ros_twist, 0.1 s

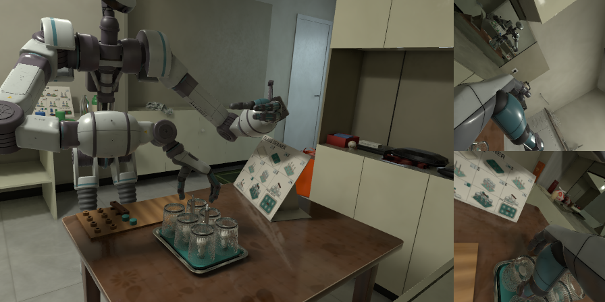R 544 176 134, 3 2 -100, 55 84 3, 82, tips 22 7 153, 33 109 155, 9 110 154. L 674 265 456, 1 -100 0, -100 -1 1, 102, tips 21 4 153, 33 -119 155, 9 -119 155. Base. Camera 1494 -330 572, -81 53 -24, 53 85 7

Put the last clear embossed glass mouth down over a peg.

right_twist: {linear: {x: 0.000, y: 0.000, z: 0.000}, angular: {x: 0.00, y: 0.00, z: 0.00}}
right_gripper: {position: 0.082}
right_thumb: {thumb_x: 0.000, thumb_y: 0.000, thumb_z: 0.000}
right_index: {index_x: 0.000, index_y: 0.000, index_z: 0.000}
right_middle: {middle_x: 0.000, middle_y: 0.000, middle_z: 0.000}
left_twist: {linear: {x: 0.000, y: 0.000, z: 0.000}, angular: {x: 0.00, y: 0.00, z: 0.00}}
left_gripper: {position: 0.102}
left_thumb: {thumb_x: 0.000, thumb_y: 0.000, thumb_z: 0.000}
left_index: {index_x: 0.000, index_y: 0.000, index_z: 0.000}
left_middle: {middle_x: 0.000, middle_y: 0.000, middle_z: 0.000}
cmd_vel: {linear: {x: 0.000, y: 0.000}, angular: {z: 0.00}}
